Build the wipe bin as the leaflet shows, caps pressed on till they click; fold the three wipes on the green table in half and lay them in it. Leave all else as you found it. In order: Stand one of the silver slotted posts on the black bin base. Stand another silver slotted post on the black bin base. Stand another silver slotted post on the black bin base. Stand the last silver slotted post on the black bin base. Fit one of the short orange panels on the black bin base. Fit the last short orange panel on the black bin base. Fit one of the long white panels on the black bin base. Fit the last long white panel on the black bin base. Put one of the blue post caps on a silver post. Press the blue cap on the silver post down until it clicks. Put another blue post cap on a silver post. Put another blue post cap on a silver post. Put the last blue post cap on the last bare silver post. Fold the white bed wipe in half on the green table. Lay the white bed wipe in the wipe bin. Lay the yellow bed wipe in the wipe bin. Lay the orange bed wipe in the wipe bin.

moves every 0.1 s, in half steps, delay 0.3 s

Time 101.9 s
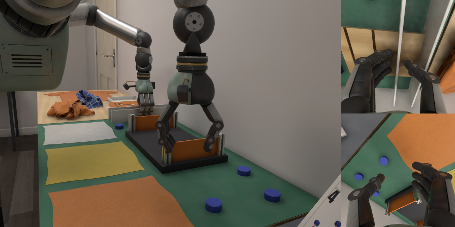C513 R511546379501600500401501516059t500461645i523538647m500538647r477538647e494462310 L472569548500600500456500590024t500522645i523480647m500480647r477480647e408464565

hold
L500498497
hold
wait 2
Lt500495500i500504500m500504500r500504500
Lt500494500i500505500m500505500r500505500
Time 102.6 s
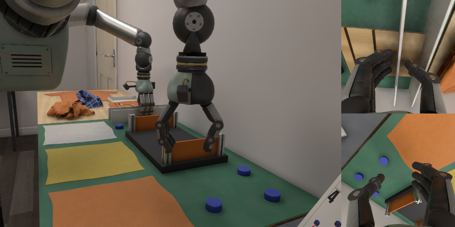C513 R511546379501600500401501516059t500461645i523538647m500538647r477538647e494462310 L472569547500600500456500590024t500522645i523480647m500480647r477480647e408464565

Lt500494500i500505500m500505500r500505500
Lt500494500i500505500m500505500r500505500
Lt500494500i500505500m500505500r500505500
Lt500494500i500505500m500505500r500505500
Lt500494500i500505500m500505500r500505500
Lt500494500i500505500m500506500r500506500
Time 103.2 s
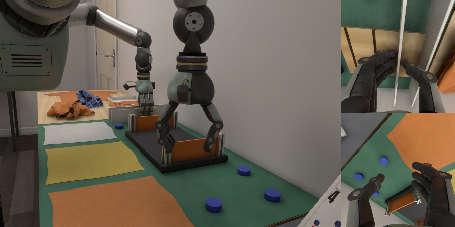C513 R511546379501600500401501516059t500461645i523538647m500538647r477538647e494462310 L472569547500600500456500590011t500515645i523486647m500486647r477486647e408464565

Lt500497500i500505500m500506500r500506500
Lt500497498i500501499m500501499r500501499
Lt500485493i500506497m500506497r500506497
Lt500474484i500512493m500512493r500512493
Lt500468478i500517491m500518491r500517491
